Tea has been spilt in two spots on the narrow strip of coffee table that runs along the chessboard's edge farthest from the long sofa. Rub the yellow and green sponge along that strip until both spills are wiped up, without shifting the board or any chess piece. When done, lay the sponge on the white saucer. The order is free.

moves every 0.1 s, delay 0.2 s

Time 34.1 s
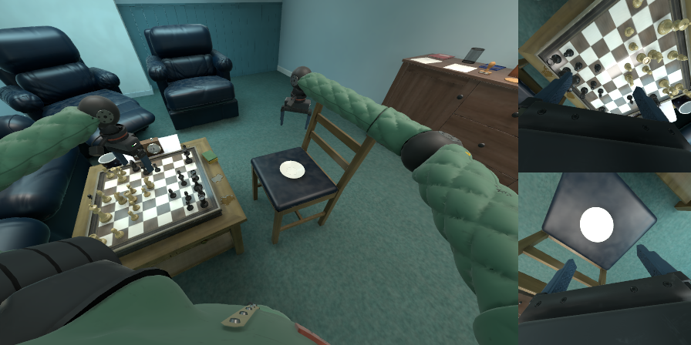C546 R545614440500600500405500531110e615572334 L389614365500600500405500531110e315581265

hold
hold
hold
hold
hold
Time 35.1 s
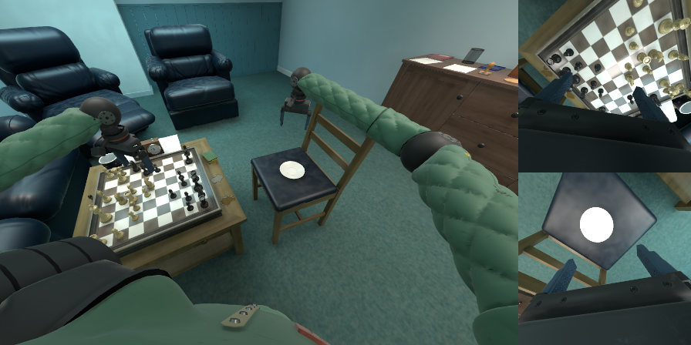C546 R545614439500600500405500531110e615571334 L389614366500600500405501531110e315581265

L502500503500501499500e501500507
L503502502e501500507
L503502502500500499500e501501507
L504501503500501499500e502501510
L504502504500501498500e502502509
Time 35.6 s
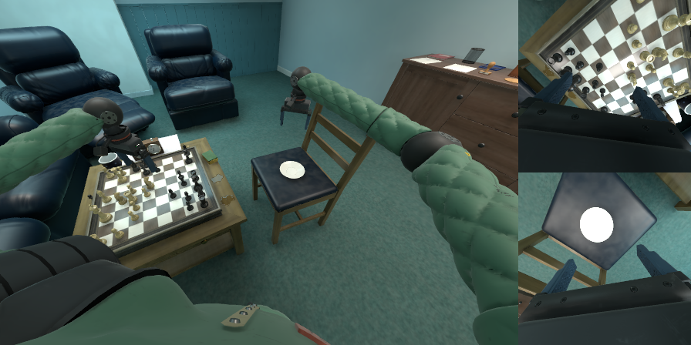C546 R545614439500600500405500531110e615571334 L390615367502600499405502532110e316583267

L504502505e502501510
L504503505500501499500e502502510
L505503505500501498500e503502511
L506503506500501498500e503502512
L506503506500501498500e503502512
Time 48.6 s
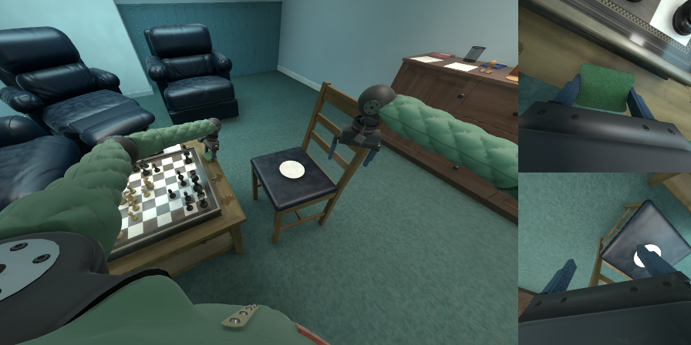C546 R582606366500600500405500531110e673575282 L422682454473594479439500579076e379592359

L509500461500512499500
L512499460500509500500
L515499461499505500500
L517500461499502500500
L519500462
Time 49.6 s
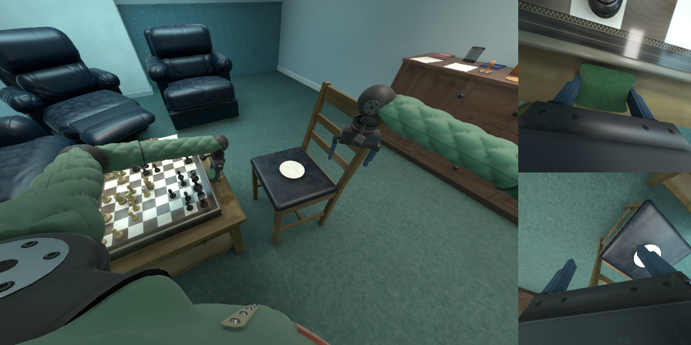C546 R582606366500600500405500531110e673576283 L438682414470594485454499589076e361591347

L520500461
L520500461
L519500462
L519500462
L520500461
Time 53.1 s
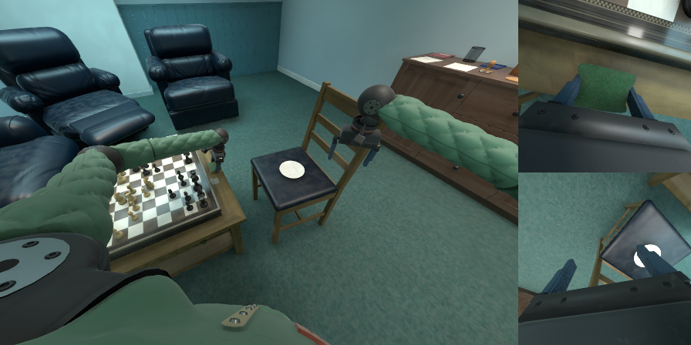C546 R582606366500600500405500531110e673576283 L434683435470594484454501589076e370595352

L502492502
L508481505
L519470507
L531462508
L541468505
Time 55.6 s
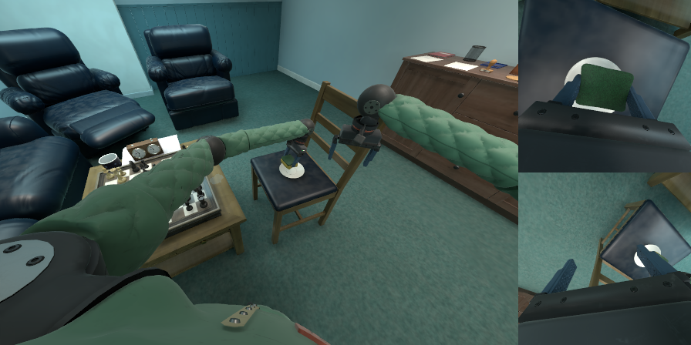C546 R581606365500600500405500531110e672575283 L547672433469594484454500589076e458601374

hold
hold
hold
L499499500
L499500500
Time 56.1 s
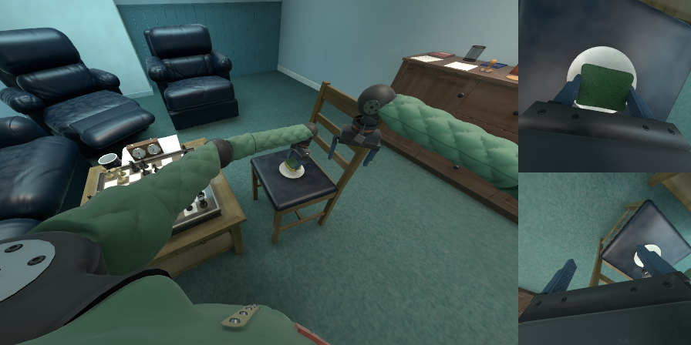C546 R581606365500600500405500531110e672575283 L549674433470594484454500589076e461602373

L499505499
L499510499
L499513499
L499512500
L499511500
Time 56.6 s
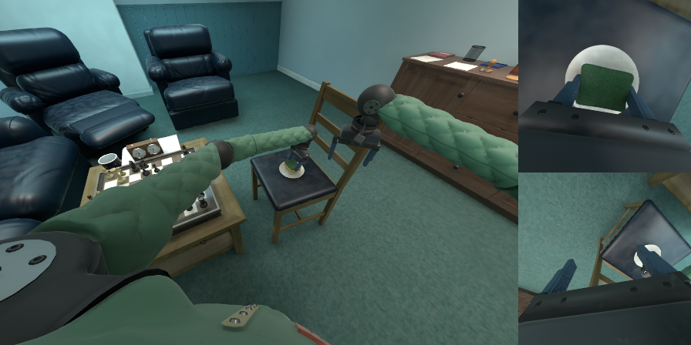C546 R581606366500600500405500531110e672575283 L549678433470594484454500589076e462604372

L499509499
hold
hold
hold
L499500499500500500527
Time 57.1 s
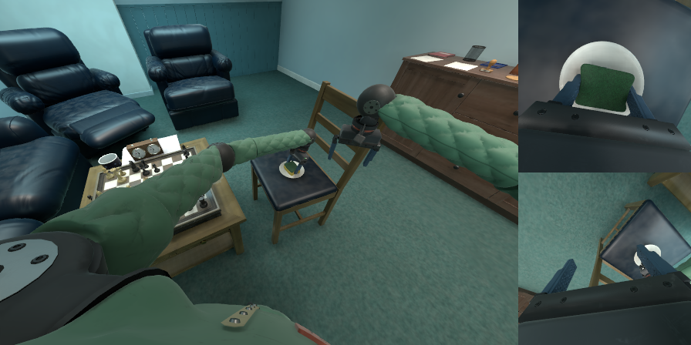C546 R581606366500600500405500531110e672575283 L549682433470594484454500589076e463606371

hold
hold
hold
hold
hold
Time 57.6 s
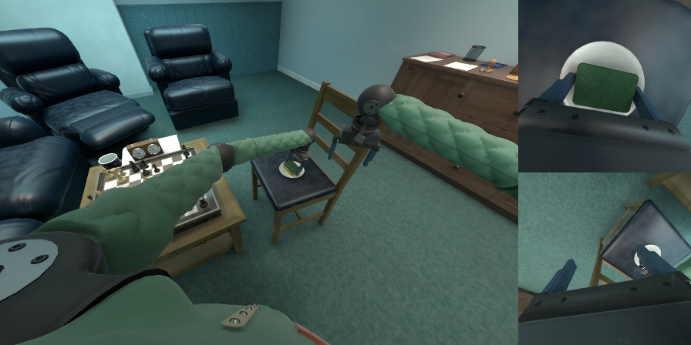C546 R581606366500600500405500531110e672575283 L549683433469594484454500589103e463606371

L499493500
L499484500
L500474500e502489503
L500467499e501486505
L499460500
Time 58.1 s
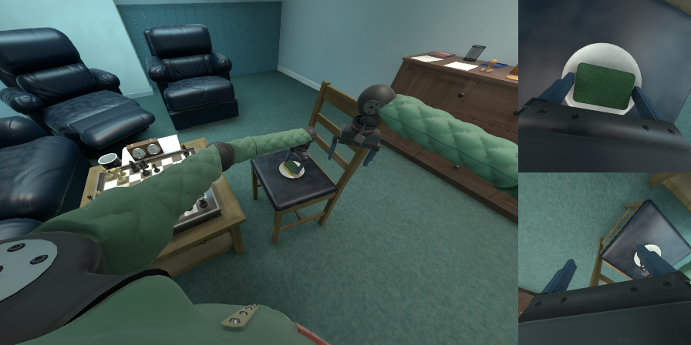C546 R581606365500600500405500531110e672575283 L549676433470594485454500589103e461604372

L499455499
L499456499
L500460499e503483505
L499468499e503479506
L499476500e505479506
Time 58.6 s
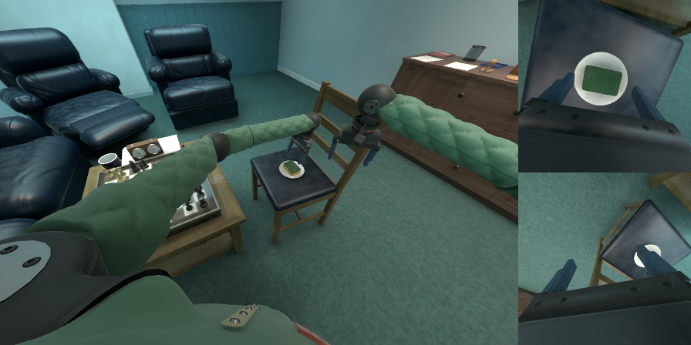C546 R581606365500600500405500531110e672575283 L549655433470594485454500589103e457595376

L499486500e506488503
L500493499
L499498499
hold
hold
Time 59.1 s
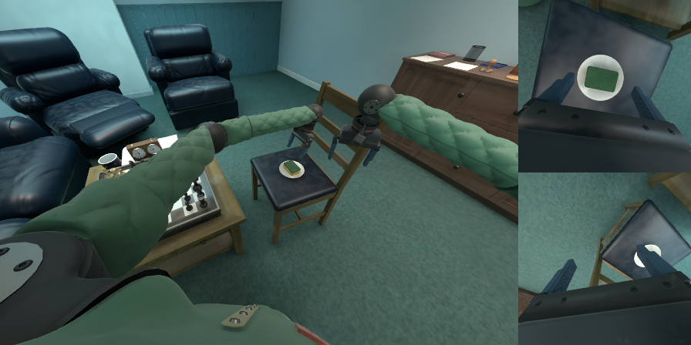C546 R581606365500600500405500531110e672575283 L549650433470594484454500589103e456589378

hold
hold
L499499499
hold
L499499500
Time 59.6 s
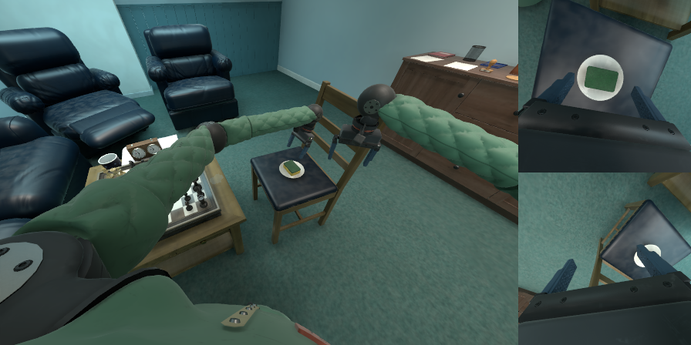C546 R581606365500600500405500531110e672575283 L549650433470594484454500589103e456589378

hold
hold
hold
hold
hold
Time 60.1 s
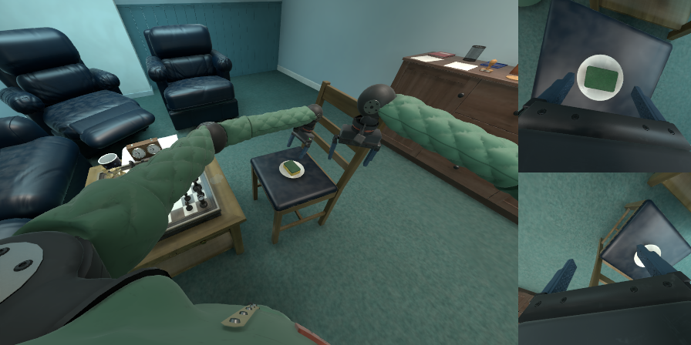C546 R581606365500600500405500531110e672575283 L549650434470594484454500589103e456589378

hold
hold
hold
hold
hold
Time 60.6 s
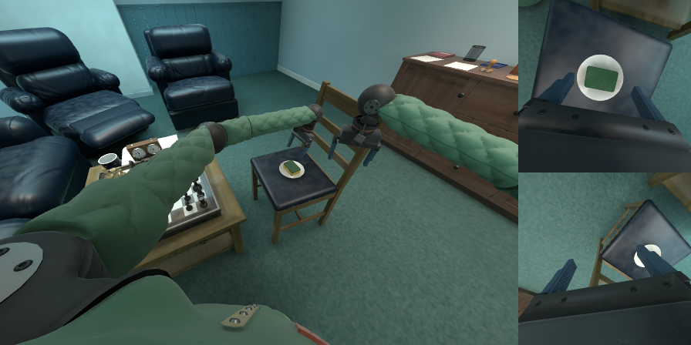C546 R581606365500600500405500531110e672575283 L549650434470594484454500589103e456589378

hold
hold
hold
hold
hold
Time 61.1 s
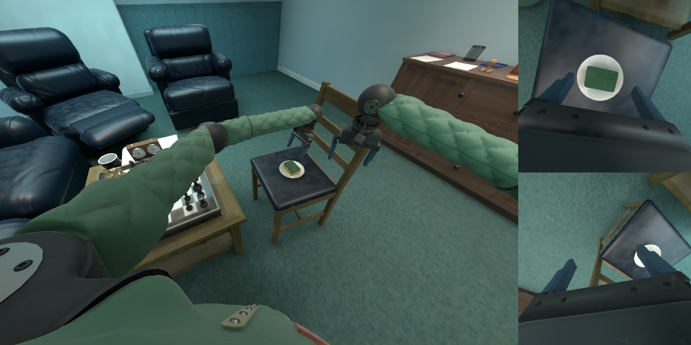C546 R581606365500600500405500531110e672575283 L549650434470594484454500589103e456589378

done
